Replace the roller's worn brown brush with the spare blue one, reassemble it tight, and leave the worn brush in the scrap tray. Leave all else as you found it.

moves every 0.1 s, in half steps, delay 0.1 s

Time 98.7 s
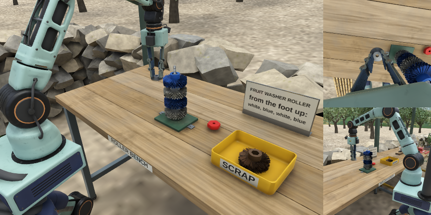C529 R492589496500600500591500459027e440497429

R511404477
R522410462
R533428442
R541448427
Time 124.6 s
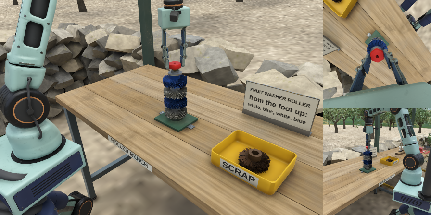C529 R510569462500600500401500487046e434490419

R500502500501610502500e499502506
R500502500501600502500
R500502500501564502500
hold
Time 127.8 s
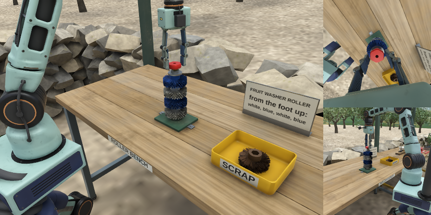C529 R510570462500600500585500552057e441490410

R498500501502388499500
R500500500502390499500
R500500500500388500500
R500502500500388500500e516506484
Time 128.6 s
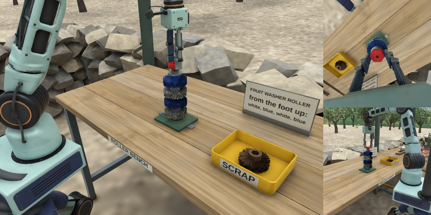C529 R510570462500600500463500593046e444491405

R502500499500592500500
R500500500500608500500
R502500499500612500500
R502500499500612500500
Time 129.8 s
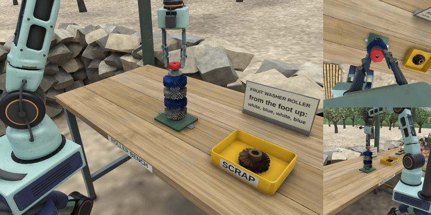C529 R510570462501600500593499464045e439490412

R500502500500612503500
R500502500500612503500
R500502500500612503500
R500502500501612502500
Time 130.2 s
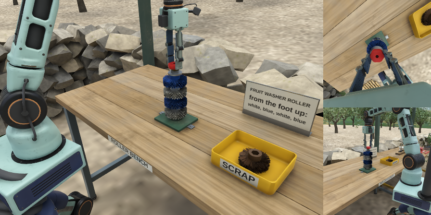C529 R510570462500600500535500407045e437490414

R500502500500612500500
R500502500500610500500
R500502500500612500500e498500504
R500502500500612500500
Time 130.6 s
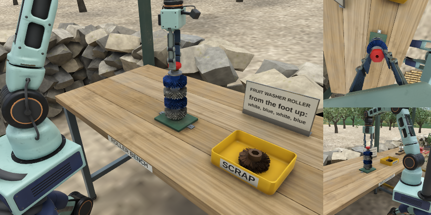C529 R510570462500600500455500411045e436490416

R500502500500612500500
R500502500500610500500
R500502500500610500500
R500502500501612502500
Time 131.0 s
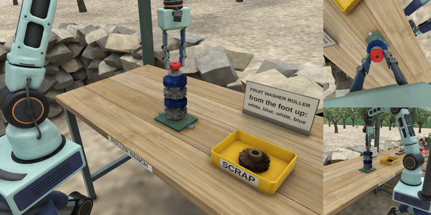C529 R510570462500600500403500474045e435490418

R500502500500612503500
R500502500500612503500
R500502500500602503500
R500502500501566502500
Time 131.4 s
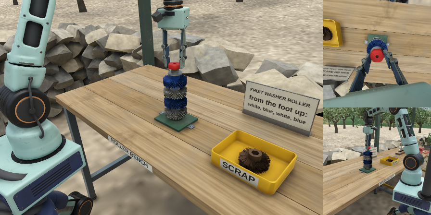C529 R510570462501600500415501553045e433490420

R500502500501524502500
hold
hold
R500502500501494502512
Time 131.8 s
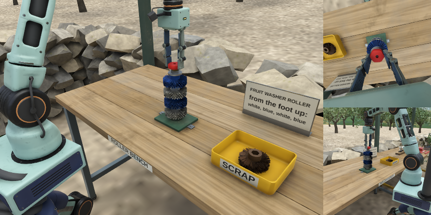C529 R510570462501600500427501568045e432490421

R500502500501482502500
R501500502501448502500
R501498502500412500500
R500500500500396500500
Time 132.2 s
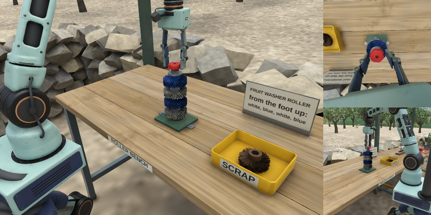C529 R510570462500600500411500546057e433490421

R500500500500394500500
R500500500502392499500
R500498500502394499500
R500498497500392500500
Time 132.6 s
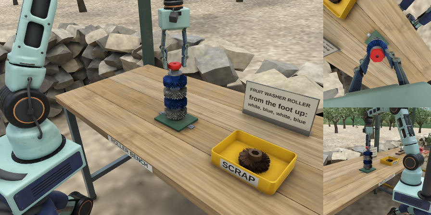C529 R510570462500600500405500469057e434490419

R500500500500392500500
R500502500500394500500
R500500500500394500500
R500500500501394502500
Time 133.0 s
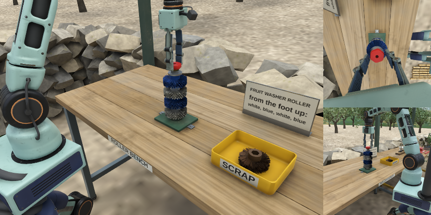C529 R510570462500600500456500410057e435490417

R500500500500392500500e511500485
R500500500500392500500
R500498500500392500500
R500500500500394500500
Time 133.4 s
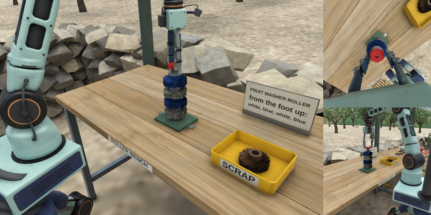C529 R510570462500600500534500406057e437490414

R500500500503392500500
R500500500501392502500
R500500500500392500500
R501500502502394499500
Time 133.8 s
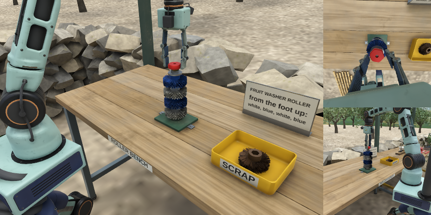C529 R510570462500600500591500459057e439490412

R500500500502394499500
R500500500500394500500
R500500500500394500500
R502500499500394500500
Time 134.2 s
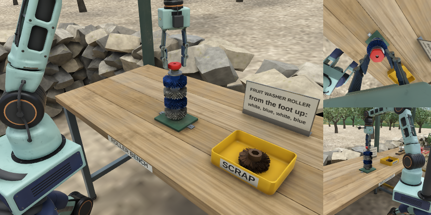C529 R510570462500600500593500537057e440490410

R499500498500394500500
R498502501502392499500
R500500500502402499476
R502500499500444500500
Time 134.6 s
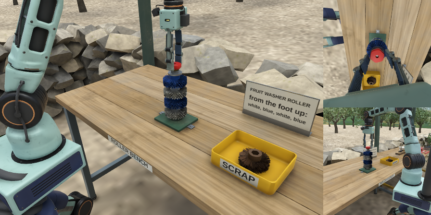C529 R510570462500600500539500592057e442490408

R500500500500496500500
R500500500500550500500
R500500500500590500500
R500500500500608500500
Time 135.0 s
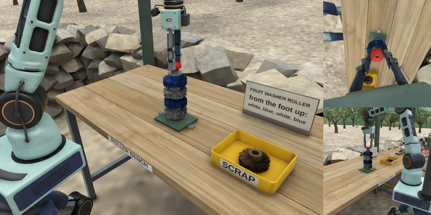C529 R510570462500600500547500588046e442491408

R500500500498612501500
R500500500498610501500
R500502500498608501500
R500502500498610501500e499502506
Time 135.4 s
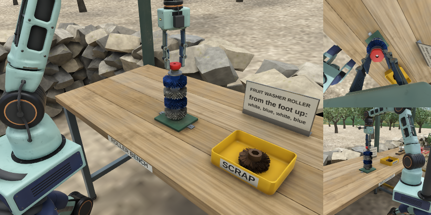C529 R510570462500600500597500526045e440490410

R500502500498610501500
R500502500500612503500
R500502500501608502500
R500502500501608502500
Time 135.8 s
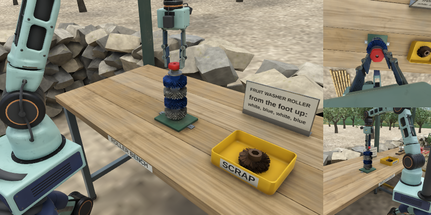C529 R510570462500600500584500446045e439490412

R500502500501610502500
R500502500500610500500
R500502500500610500500
R500502500501610502500
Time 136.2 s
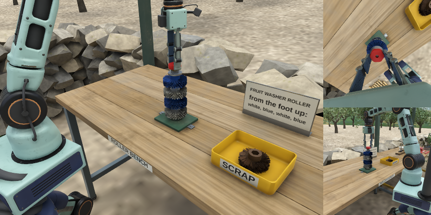C529 R510570462500600500519500402045e437490414

R500502500501610502500
R500502500500612500500
R500502500500612500500
R500502500498610501500
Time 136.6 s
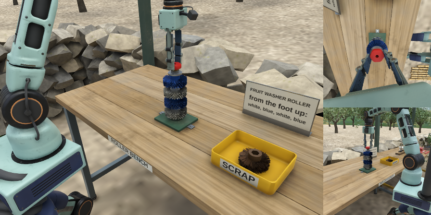C529 R510570462500600500442500419045e436490416

R500502500498604501500
R500502500498566501500
R500502500498526501500
hold
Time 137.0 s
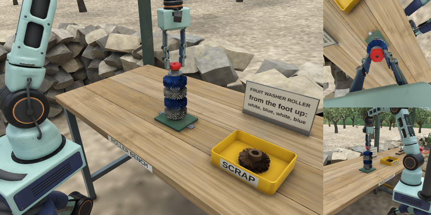C529 R510570462500600500407500464045e434490418

hold
R500502500500520500500
R500502500498538501500
R500502500498544501500
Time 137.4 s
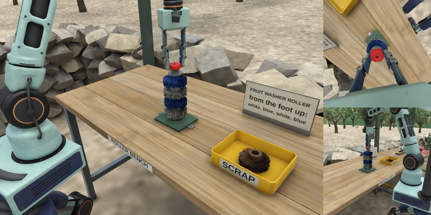C529 R510570462500600500404500473045e434490418

R500502500501544502500
R500502500501544502500
R500502500500546503500
R500502500498546501500
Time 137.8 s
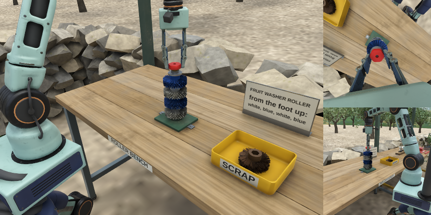C529 R510570462501600500400501502045e434490419

R500502500500546503500
R500502497501548502500
R500502497500546500500
R499502496498532501500
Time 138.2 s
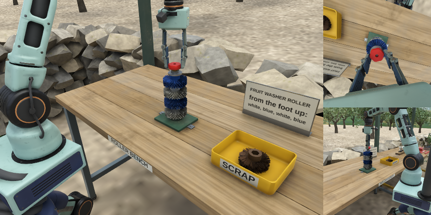C529 R510570463500600501405500531047e434490420

R498500494498516501500
hold
hold
R499500498500498500500
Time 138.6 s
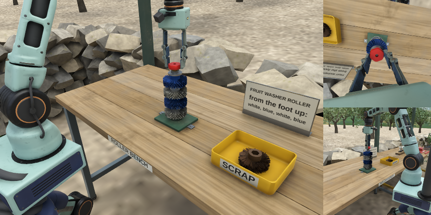C529 R510570463500600501408500540046e433490421

R499500498500498500500
hold
hold
R500500500500500500500
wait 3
R500500500500500500519
hold
hold
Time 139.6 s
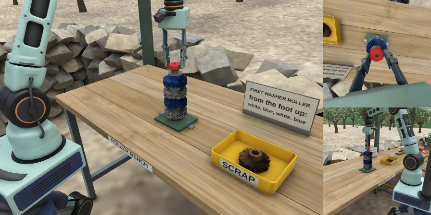C529 R510570463500600501408500540050e433490421

hold
hold
hold
R500496500
R498482497498502501500
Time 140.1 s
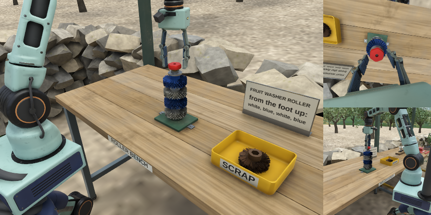C529 R510570463500600501408500540065e433490421

R498460494
R497434495
R493412493500500500540
R480406485500500500540
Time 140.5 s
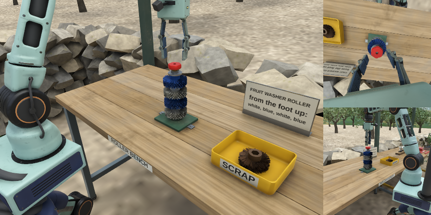C529 R510559462500600500409500541065e433490420

R464412477500500500540
R450426467498500501540
R442436463498500501540
R454456469500500500540
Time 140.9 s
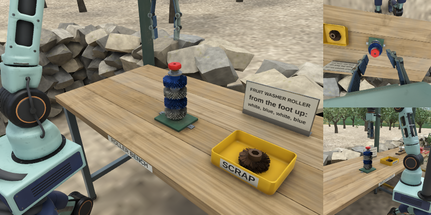C529 R501541456500600500409500541070e427487415

R469472480500500500540
R486488490498500501540
R496496498498500501536
hold
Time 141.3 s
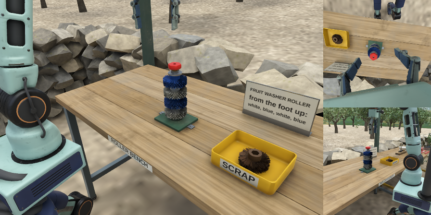C529 R495536453501600500409500541123e421484409

hold
hold
hold
hold
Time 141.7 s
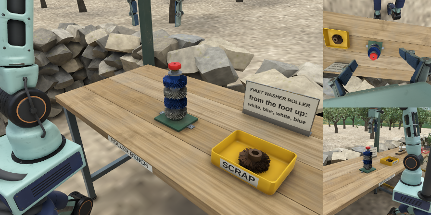C529 R495536453500600500409500541138e421484409

hold
hold
hold
hold
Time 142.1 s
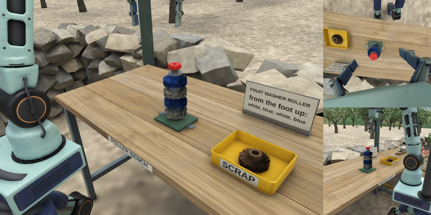C529 R495536453500600500409500541138e421484409

hold
hold
hold
hold
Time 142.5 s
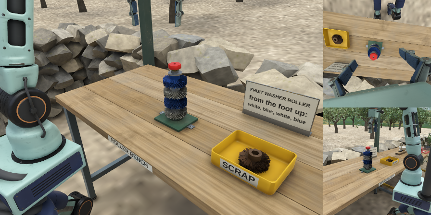C529 R495536453500600500409500541138e421484409

done
